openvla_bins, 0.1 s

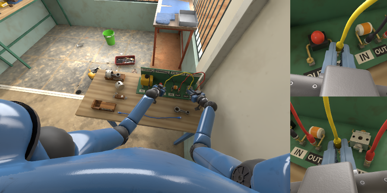R 356 -47 892, -31 -51 80, 94 -29 18, 12. L 151 -71 911, 50 -26 83, 80 51 -32, 12. Base. Camera 808, 0 -52 -85

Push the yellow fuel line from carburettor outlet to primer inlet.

128 129 129 128 128 128 0 128 128 128 128 128 128 0 128 128 128
